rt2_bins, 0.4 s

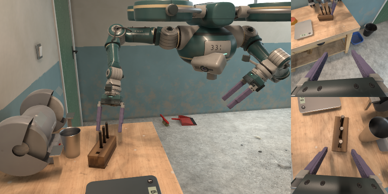R 251 -494 78, 48 -15 -87, -31 -95 -1, 80. L 329 -36 197, -17 -66 -73, -97 26 -1, 80. Camera 1078 -477 497, -93 15 -33, 16 99 0

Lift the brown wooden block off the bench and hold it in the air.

0 142 123 101 128 128 128 0 128 128 128 128 128 128 0
